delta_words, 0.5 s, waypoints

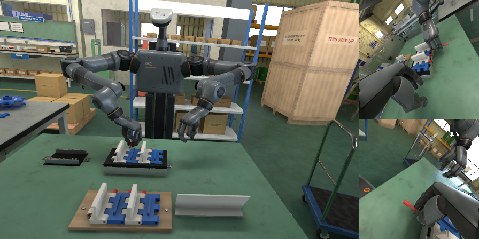R -176 415 760, 0 100 -1, 100 0 8, 1, tips 17 36 123, 24 54 125, 6 54 125, -13 42 57. L 63 358 737, 0 100 0, 79 -1 61, 29, tips 17 -24 123, 26 -70 125, 6 -69 125, -13 -40 66. Base. Camera 458, 3 36 93, 100 -8 0

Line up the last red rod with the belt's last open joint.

R near 3 tipaway 0 open 4t500498500i500502500m500501500r500499500 L right 0 open 1t500500501i501499500m500500500r500500499 B500500500
